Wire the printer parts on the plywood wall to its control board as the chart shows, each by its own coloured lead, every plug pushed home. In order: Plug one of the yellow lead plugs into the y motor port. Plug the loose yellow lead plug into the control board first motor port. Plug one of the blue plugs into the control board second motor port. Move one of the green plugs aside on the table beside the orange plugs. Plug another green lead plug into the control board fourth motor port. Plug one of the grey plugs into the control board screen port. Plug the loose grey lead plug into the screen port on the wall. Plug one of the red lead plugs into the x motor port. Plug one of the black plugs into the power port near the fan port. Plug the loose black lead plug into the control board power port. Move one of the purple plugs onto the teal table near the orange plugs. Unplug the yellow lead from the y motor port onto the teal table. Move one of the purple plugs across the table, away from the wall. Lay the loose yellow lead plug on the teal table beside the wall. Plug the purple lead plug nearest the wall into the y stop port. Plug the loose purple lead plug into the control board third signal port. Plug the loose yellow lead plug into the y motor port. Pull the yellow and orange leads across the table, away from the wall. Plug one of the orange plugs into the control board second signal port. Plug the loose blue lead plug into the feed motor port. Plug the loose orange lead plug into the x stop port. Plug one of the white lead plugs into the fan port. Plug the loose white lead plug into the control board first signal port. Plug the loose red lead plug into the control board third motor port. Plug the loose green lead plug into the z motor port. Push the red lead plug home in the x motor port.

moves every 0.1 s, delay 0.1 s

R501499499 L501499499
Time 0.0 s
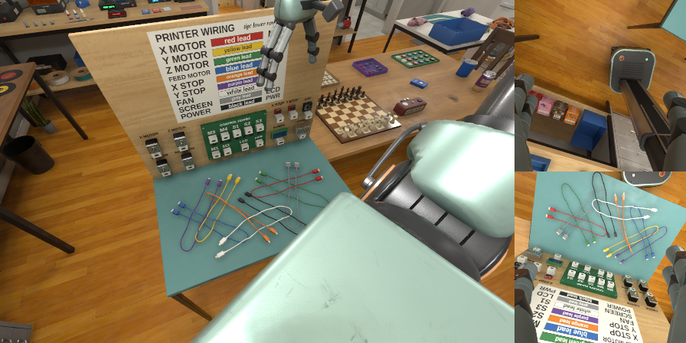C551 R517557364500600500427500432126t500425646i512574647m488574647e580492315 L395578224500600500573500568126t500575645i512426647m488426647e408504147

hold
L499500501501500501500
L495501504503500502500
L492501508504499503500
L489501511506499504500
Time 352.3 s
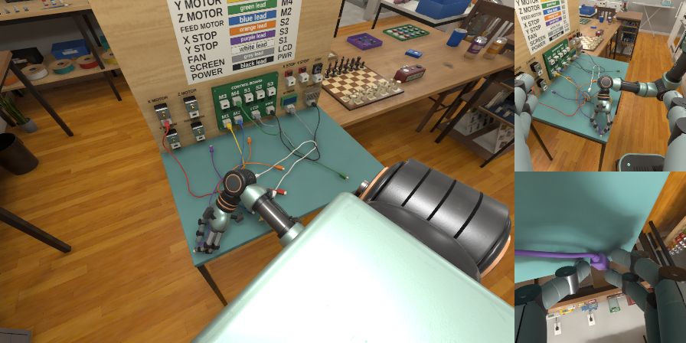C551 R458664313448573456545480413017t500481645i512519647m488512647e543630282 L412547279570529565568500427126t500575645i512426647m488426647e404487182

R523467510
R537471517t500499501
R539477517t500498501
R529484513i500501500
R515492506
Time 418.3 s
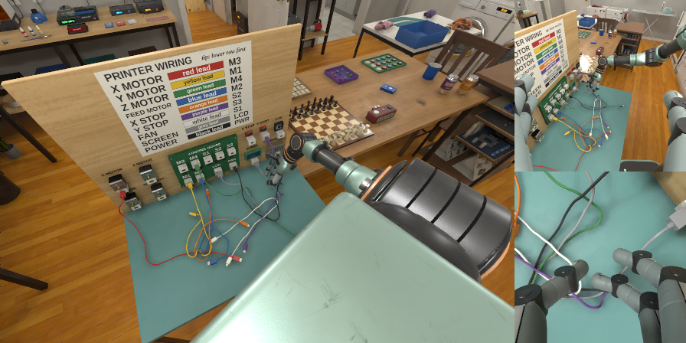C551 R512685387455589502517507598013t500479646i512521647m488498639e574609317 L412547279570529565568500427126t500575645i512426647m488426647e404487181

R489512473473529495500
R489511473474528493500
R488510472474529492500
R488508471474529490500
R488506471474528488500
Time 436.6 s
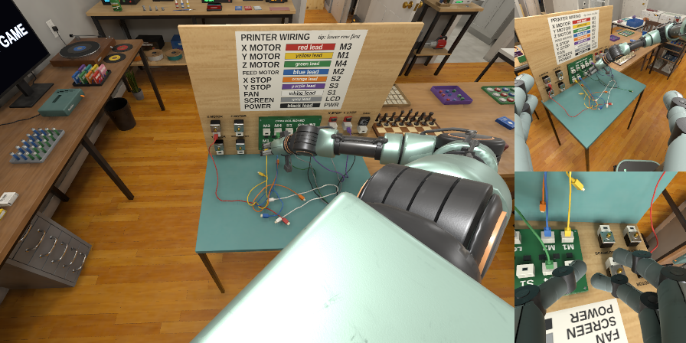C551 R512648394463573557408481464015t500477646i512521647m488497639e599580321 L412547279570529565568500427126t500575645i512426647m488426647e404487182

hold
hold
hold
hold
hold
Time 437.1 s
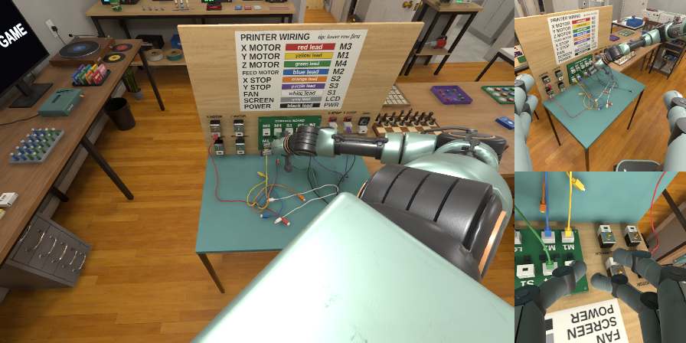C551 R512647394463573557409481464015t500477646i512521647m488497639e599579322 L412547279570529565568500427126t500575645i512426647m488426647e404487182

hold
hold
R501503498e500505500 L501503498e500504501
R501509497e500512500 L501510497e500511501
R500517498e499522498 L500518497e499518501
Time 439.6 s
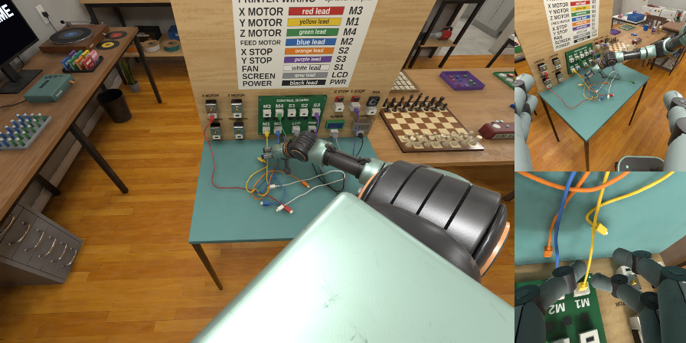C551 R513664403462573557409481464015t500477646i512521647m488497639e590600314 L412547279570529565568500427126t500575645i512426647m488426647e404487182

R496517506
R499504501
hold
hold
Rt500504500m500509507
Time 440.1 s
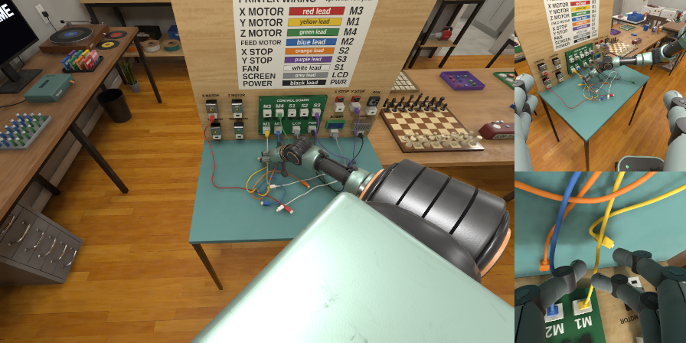C551 R512670406463573557409481464015t500477646i512521647m488497639e582609311 L412547279570529565568500427126t500575645i512426647m488426647e404487181

Rm500513508
Rm500513507
hold
hold
Rm500501500
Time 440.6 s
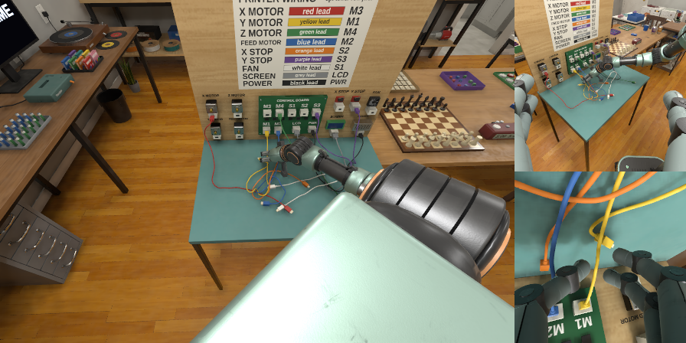C551 R512670406463573557408481464017t500481646i512521647m488511647e582609311 L412547279570529565568500427126t500575645i512426647m488426647e404487181

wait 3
R495496498500499500500
R489494496
R486495497500498500500
R486499499500498500500
R488504503
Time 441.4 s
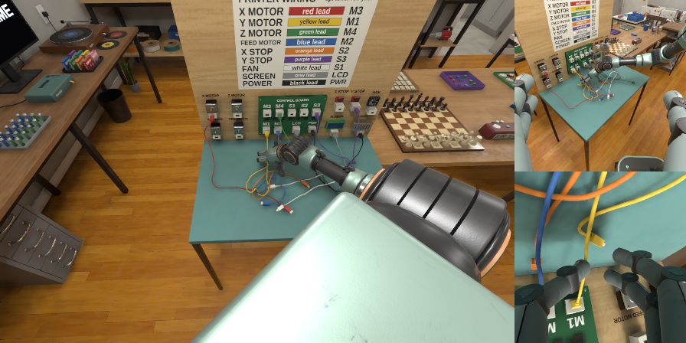C551 R508669405462573556409481463017t500481646i512521647m488511647e580610311 L412547279570529565568500427126t500575645i512426647m488426647e404487182

R492510505500499500500
R498511507
R502511508
R505511509
R506510508
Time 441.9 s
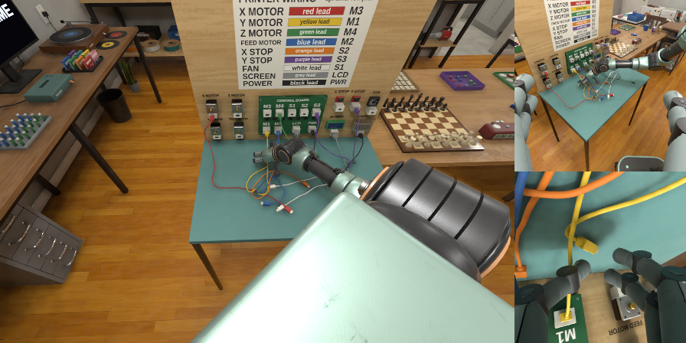C551 R505674408461573556410481461017t500481646i512521647m488511647e573614312 L412547279570529565568500427126t500575645i512426647m488426647e404487181

R506508507
R504506505
R503503502
hold
hold
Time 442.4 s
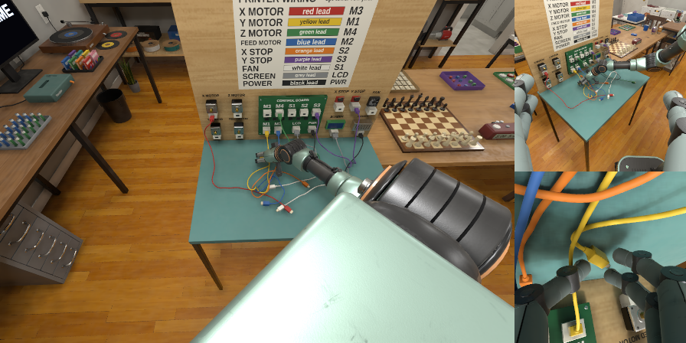C551 R507678412461573556410481461017t500481646i512521647m488511647e570614313 L412547279570529565568500427126t500575645i512426647m488426647e404487181

hold
Rt500498500m500493498
hold
Rm500494498
hold
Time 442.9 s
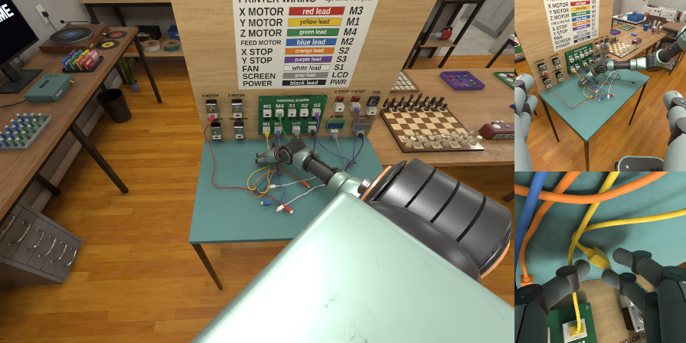C551 R507678412461573556410481461016t500480646i512521647m488507646e570614313 L412547279570529565568500427126t500575645i512426647m488426647e404487181

hold
hold
hold
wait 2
R502499501
R504500502
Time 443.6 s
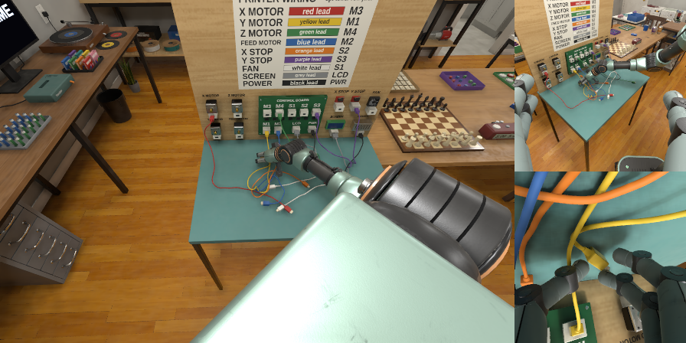C551 R507678412461573556410481461016t500480646i512521647m488505645e570614313 L412547279570529565568500427126t500575645i512426647m488426647e404487181

R504501501m500499499
R502502500
R500502498
R498501497
R498500496
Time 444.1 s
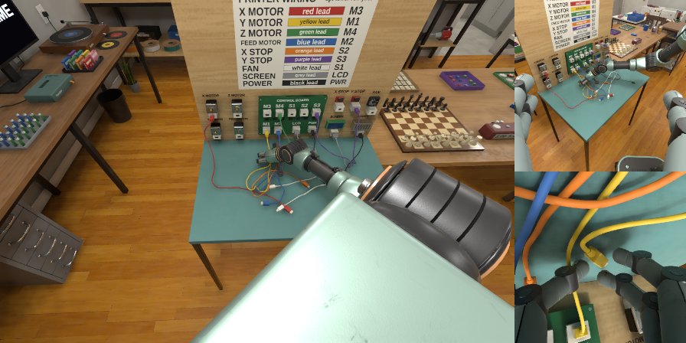C551 R508679412461573556410481461015t500480646i512521647m488504644e570614313 L412547279570529565568500427126t500575645i512426647m488426647e404487181

R498500495
R497500494
R497501494
R496501495
R496501496
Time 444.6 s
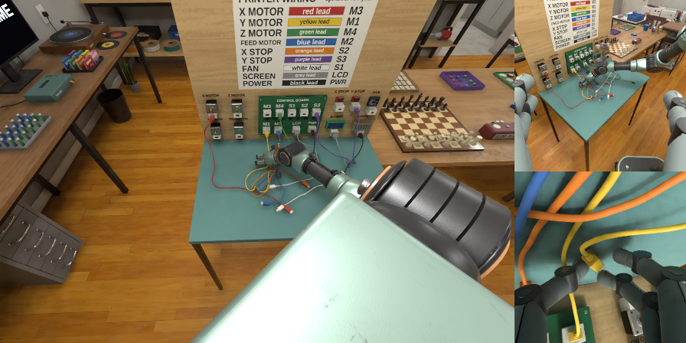C551 R507680410461573556410481461015t500480646i512521647m488504644e569615312 L412547279570529565568500427126t500575645i512426647m488426647e404487181

R497502497t500499499m500501501
R498502498m500502501
Rt500500499m500502502
Rt500502499
Rt500503500m500500501
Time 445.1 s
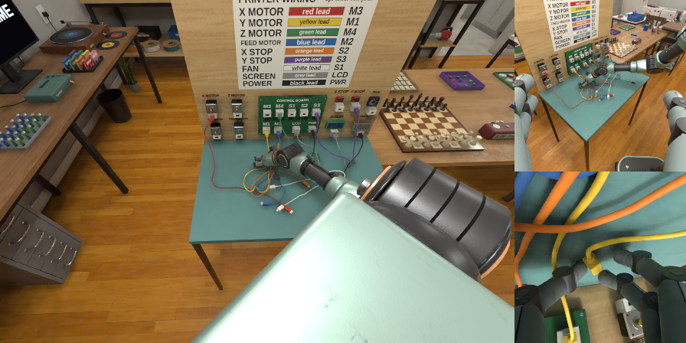C551 R505680410461573556410481461018t500478645i512521647m488505645e568616312 L412547279570529565568500427126t500575645i512426647m488426647e404487182

Rt500504501m500499499
Ri500501499
Ri500502499m500497497
Rt500500502i500501500m500497497
R500501499t500498501m500496496
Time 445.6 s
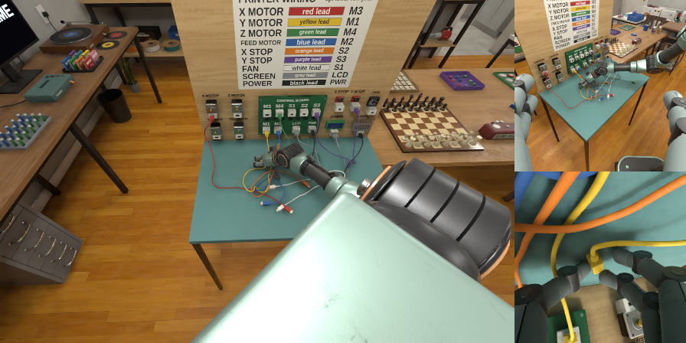C551 R505680410461573556410481461014t500482646i512521646m488505645e568616312 L412547279570529565568500427126t500575645i512426647m488426647e404487182

Rt500495501m500497498
Rt500493499i500499500
Rt500493499m500499502
Rt500493498m500500503
R502501499m500502502
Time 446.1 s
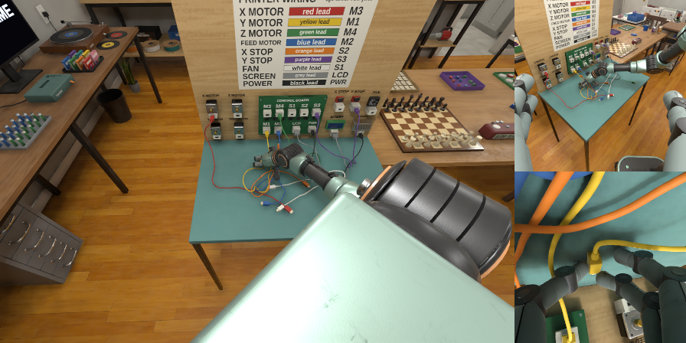C551 R505680409461573556410481461016t500479645i512522647m488502643e568616312 L412547279570529565568500427126t500575645i512426647m488426647e404487182

Rt500496501
Rt500501503
R502501499500500500500t500505504
Rt500508504
Rt500509503
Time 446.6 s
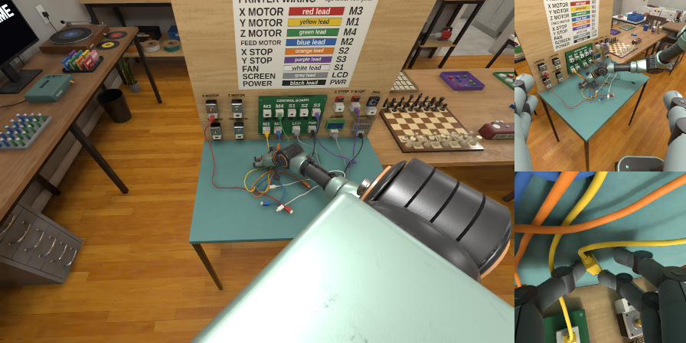C551 R505680409461573556410481461018t500478646i512521647m488505645e568616312 L412547279570529565568500427126t500575645i512426647m488426647e404487182

Rt500508501
Rt500503498m500499499
Rt500497495m500497498
R500502499t500490496m500495497
Rt500490495m500495496
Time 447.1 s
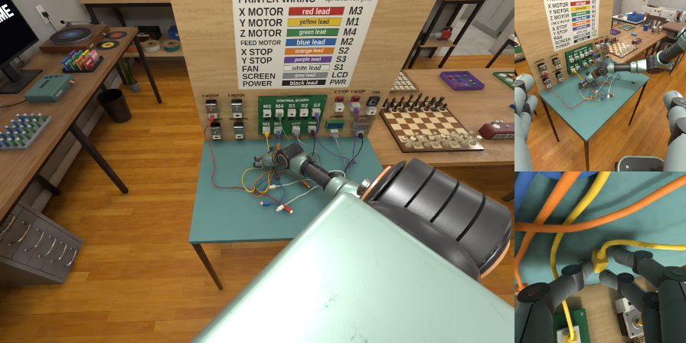C551 R505680409461573556410482461012t500484645i512521646m488505644e568616311 L412547279570529565568500427126t500575645i512426647m488426647e404487182

Rt500489497
Rt500492499i500501501m500500501
Rt500501502i500502501m500503502
Rt500505503
Rt500509505i500502501m500502501
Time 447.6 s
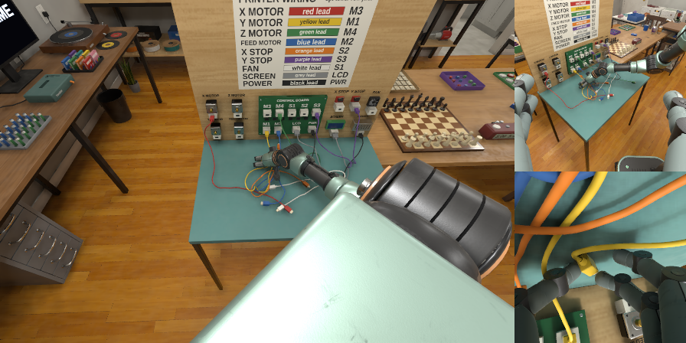C551 R505680409461573556410481461022t500472642i512521647m488502643e568616311 L412547279570529565568500427126t500575645i512426647m488426647e404487182

R500501499t500509505m500501501
Rt500509504i500499500
Rt500510501i500499499
Rt500506499m500499500
Rt500501496m500498500
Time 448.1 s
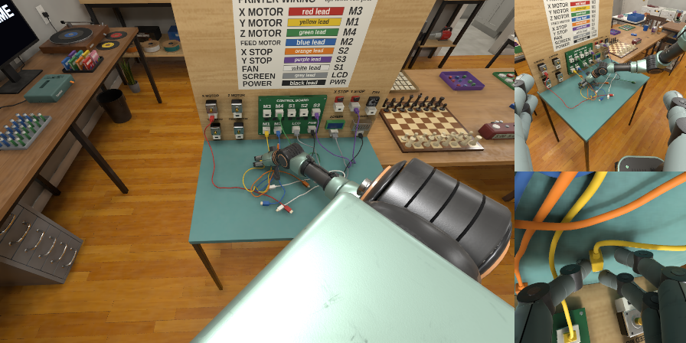C551 R505680410461573557410482461013t500484649i512522647m488505645e568616312 L412547279570529565568500427126t500575645i512426647m488426647e404487182

Rt500490496m500495498
Rt500490496m500494497
Rt500490495m500494496
Rt500490496
Rt500495500m500500499
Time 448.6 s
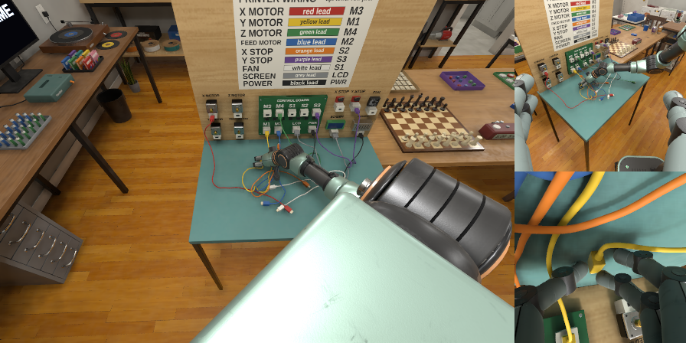C551 R505680409461573556410481461017t500477643i512521646m488501643e568616311 L412547279570529565568500427126t500575645i512426647m488426647e404487182

Rt500502504i500499501m500503502
Rt500506504m500504503
Rt500510504
Rt500510504m500502501
Rt500511503i500500499
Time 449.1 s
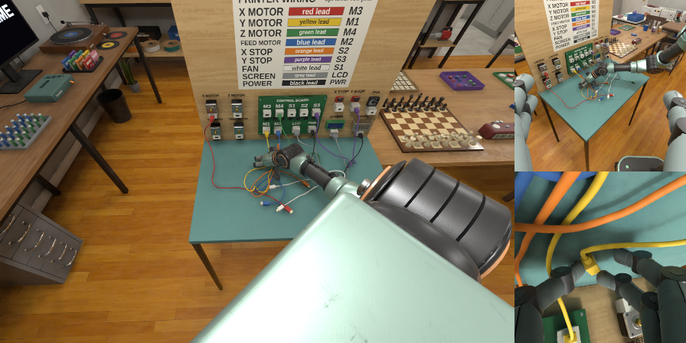C551 R505680410461573556410482461018t500477645i512521647m488503644e568616312 L412547279570529565568500427126t500575645i512426647m488426647e404487182

Rt500509501
Rt500504499
Rt500497496m500497498
Rt500490496m500494497
Rt500490496m500493496
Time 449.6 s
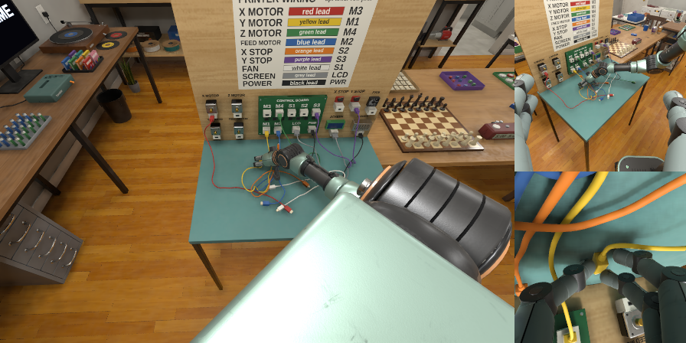C551 R505680410461573556410482461011t500486647i512521646m488507645e568616311 L412547279570529565568500427126t500575645i512426647m488426647e404487182

Rt500490496i500501501m500493497
Rt500490497i500502501m500498499
Rt500496501i500503502m500502502
Rt500503504i500503502m500504503
Rt500506504i500504502m500504502
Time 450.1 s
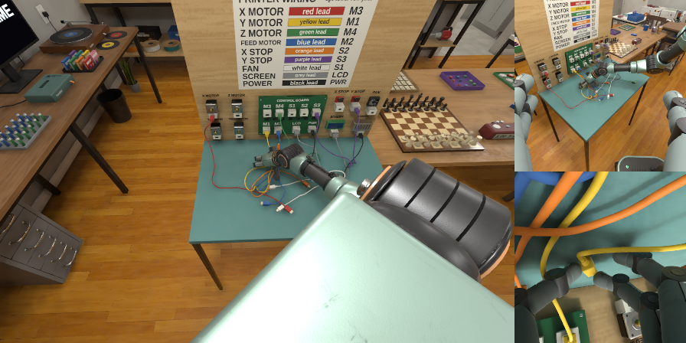C551 R505680409461573556410481461021t500472642i512521646m488500642e568616311 L412547279570529565568500427126t500575645i512426647m488426647e404487182

Rt500511504
Rt500511503i500499499
Rt500513502
Rt500510500i500498499
Rt500503497i500499499m500498499
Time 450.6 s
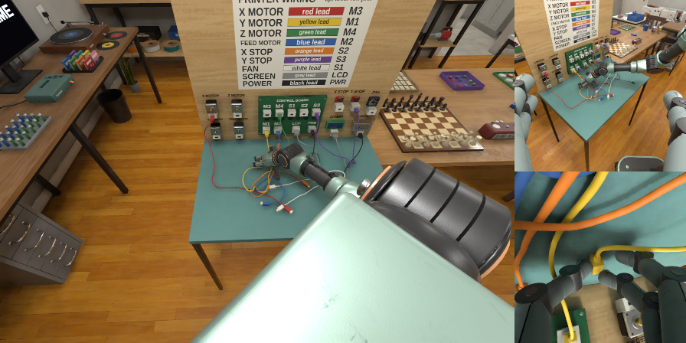C551 R505680410461573556410482461013t500484648i512523647m488505645e568616312 L412547279570529565568500427126t500575645i512426647m488426647e404487182

Rt500494496m500495498
Rt500490496m500492497
Rt500490496m500491496
Rt500493499m500492496
Rt500499501i500501501m500496498
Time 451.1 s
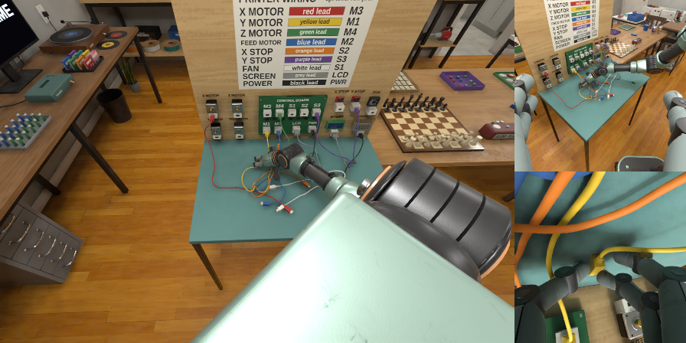C551 R505680409461573556410481461015t500479643i512521646m488502643e568616311 L412547279570529565568500427126t500575645i512426647m488426647e404487182

Rt500502503m500502501
Rt500506505m500508504
Rt500508504m500512505
Rt500508504m500509504
Rt500505501i500499500m500501500
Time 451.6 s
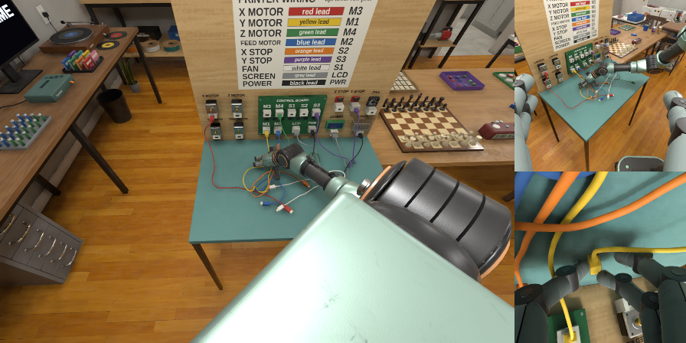C551 R505680410461573556410482461015t500481647i512522647m488505645e568616312 L412547279570529565568500427126t500575645i512426647m488426647e404488182

Rt500499498m500496498
Rt500490496m500494497
Rt500490496m500492496
Rt500490495m500492496
Rt500490496i500501499m500498499
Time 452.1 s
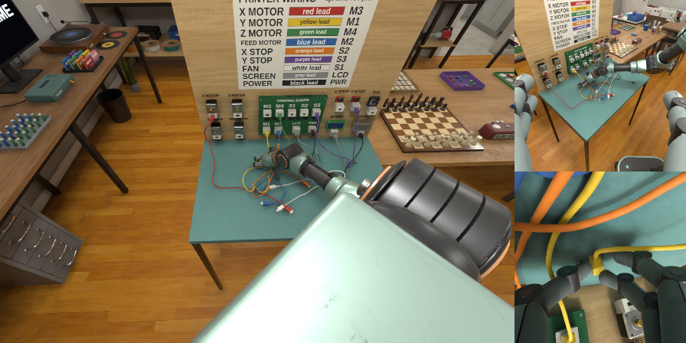C551 R505680409461573556410481461015t500480645i512521647m488504644e568616311 L412547279570529565568500427126t500575645i512426647m488426647e404487182

Rt500495499m500502501
Rt500502503i500502499
Rt500506504i500501500
Rt500509505
Rt500509505i500499501m500501501
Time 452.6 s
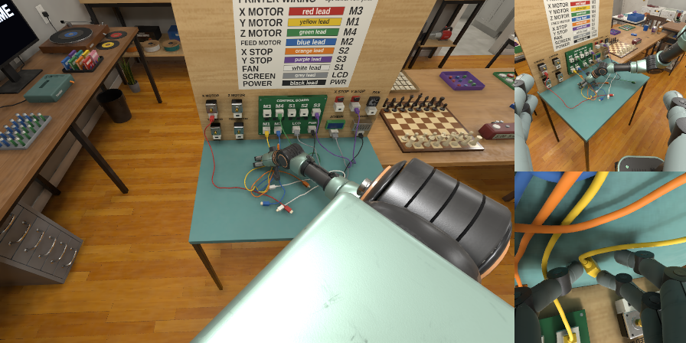C551 R505680409461573556410481461021t500475644i512522646m488503644e568616311 L412547279570529565568500427126t500575645i512426647m488426647e404487182

Rt500510504
Rt500509501
Rt500505498
Rt500496496m500498500
Rt500490496m500497499
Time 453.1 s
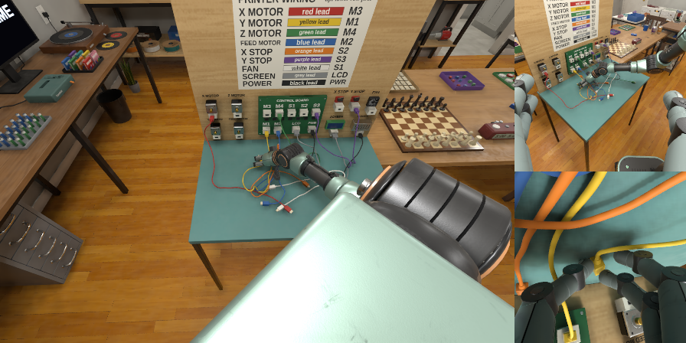C551 R505680410461573556410482461011t500485649i512521647m488506645e568616312 L412547279570529565568500427126t500575645i512426647m488426647e404487182

Rt500490496m500495498
Rt500492497m500494498
Rt500499500m500494497
Rt500503502m500494498
Rt500504502m500497499
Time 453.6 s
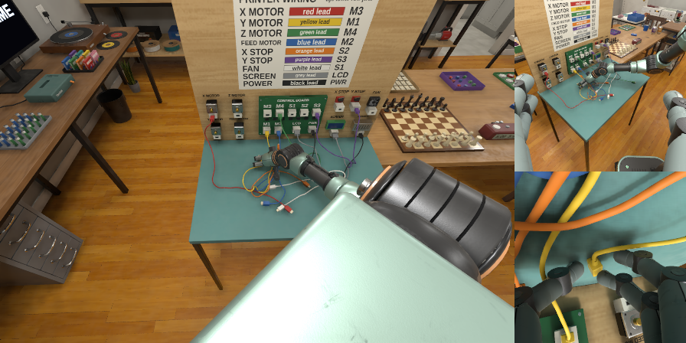C551 R505680410460572556410481461020t500475644i512521647m488502643e569616312 L412547279570529565568500427126t500575645i512426647m488426647e404487182

Rm500501501
Rt500502500m500505503
Rm500513505
Rm500514503
Rm500513502
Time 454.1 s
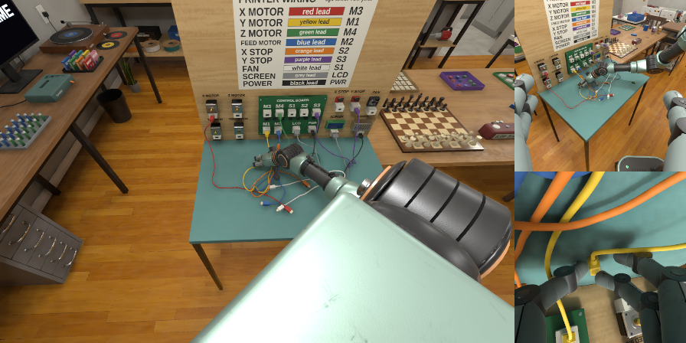C551 R505680410460573556410481461016t500479645i512521647m488503643e568616312 L412547279570529565568500427126t500575645i512426647m488426647e404487182

Rm500512500
Rt500499501m500514501
Rm500513501
Rt500498502
hold
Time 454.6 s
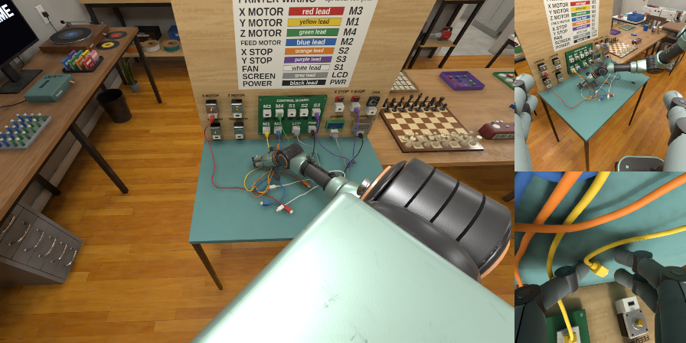C551 R505680409461573556410482461025t500480645i512521647m488524646e568616311 L412547279570529565568500427126t500575645i512426647m488426647e404487182

Rt500497501m500501500
Rt500496501
Rt500496500
Rt500496500
hold
Rt500496500
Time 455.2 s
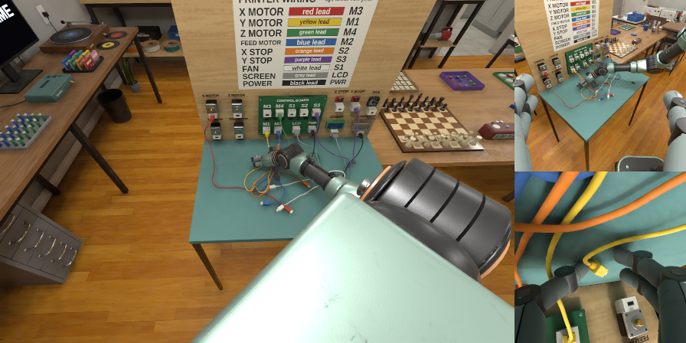C551 R505680409461573556410482461028t500479645i512521647m488528646e568616312 L412547279570529565568500427126t500575645i512426647m488426647e404487182

R501501500
R503500502t500497501
R504498504t500498502
R503498506t500499503
R501499507t500501503
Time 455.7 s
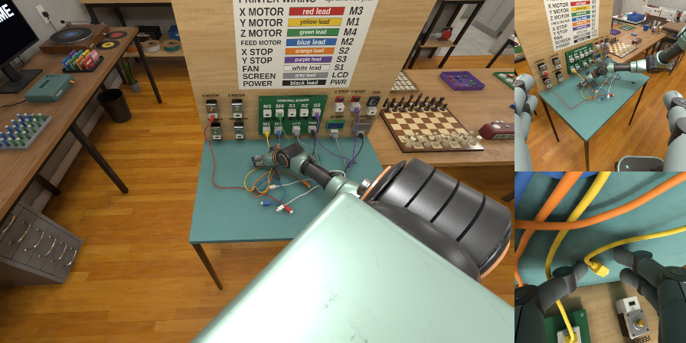C551 R506680410461573556410481461029t500478645i512521647m488528646e569616312 L412547279570529565568500427126t500575645i512426647m488426647e404487182

R499500506t500502502
R497500504t500501500
Rt500500499
Rt500498497
Rt500496496
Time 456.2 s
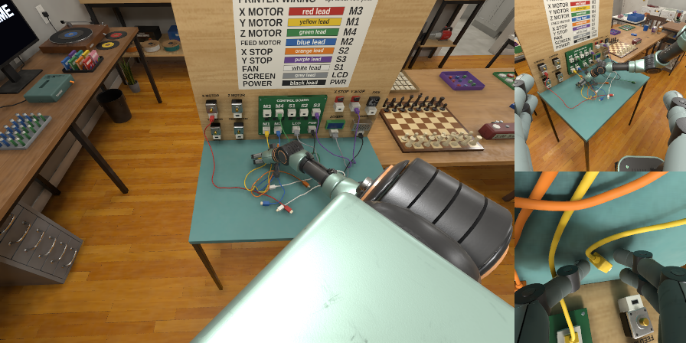C551 R505680413461573556410481461026t500481647i512521647m488528646e566616314 L412547279570529565568500427126t500575645i512426647m488426647e404487182

Rt500495496
Rt500496499
Rt500500502
Rt500502503m500501500
hold
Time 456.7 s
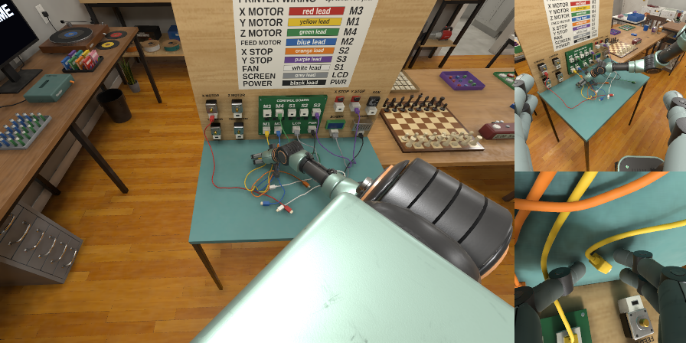C551 R505680413461573556410481461031t500477643i512521647m488528646e566616313 L412547279570529565568500427126t500575645i512426647m488426647e404487181

Rt500502501
Rt500503501
Rt500500501i500488500
Rt500500501i500480492
Rt500520495i500480492
Rt500527488i500480490
